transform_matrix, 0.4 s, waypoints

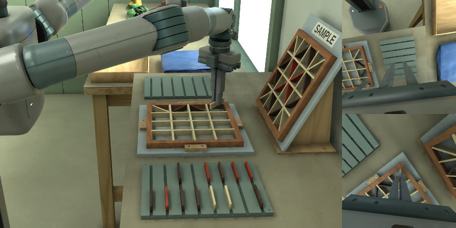R 660 132 44, 0 0 -100, 71 -71 0, 5. L 530 371 156, 0 0 -100, 0 100 0, 30. Camera 455 -1127 602, 4 90 -43, 100 -4 0
right matrix: 0.708 0.706 0.002 0.660 0.706 -0.708 -0.003 0.132 -0.001 0.004 -1.000 0.044; gripper: 0.005
left matrix: -1.000 0.000 0.002 0.530 0.000 1.000 -0.002 0.371 -0.002 -0.002 -1.000 0.156; gripper: 0.030

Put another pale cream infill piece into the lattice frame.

right matrix: 0.708 0.706 0.001 0.661 0.706 -0.708 -0.004 0.132 -0.002 0.003 -1.000 0.036; gripper: 0.000
left matrix: -1.000 0.000 0.002 0.530 0.000 1.000 -0.001 0.372 -0.002 -0.001 -1.000 0.156
